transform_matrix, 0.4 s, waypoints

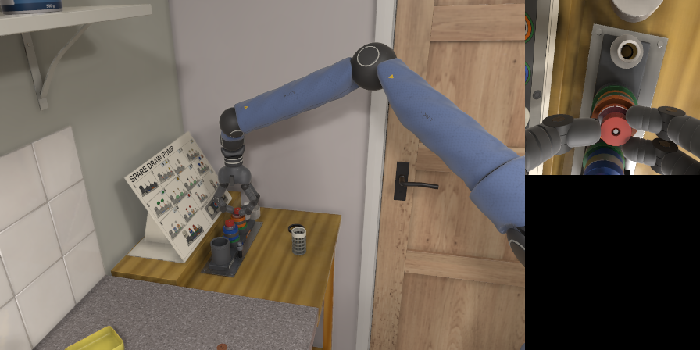R 636 -922 94, 1 0 -100, -96 29 -1, 19, tips 0 -21 159, 15 21 160, -15 20 160. Base. Camera 701 365 795, -11 -91 -40, -99 14 -4
matrix: -0.287 -0.958 0.008 0.636 -0.958 0.287 0.004 -0.922 -0.007 -0.007 -1.000 0.094; gripper: 0.019; thumb: 0.000 -0.021 0.159; index: 0.015 0.021 0.160; middle: -0.015 0.020 0.160
base: 0.000 0.000 0.000

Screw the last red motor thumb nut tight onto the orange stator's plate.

matrix: -0.286 -0.958 0.008 0.635 -0.958 0.286 0.004 -0.922 -0.006 -0.007 -1.000 0.094; gripper: 0.000; thumb: 0.000 -0.007 0.151; index: 0.015 0.008 0.154; middle: -0.015 0.007 0.154
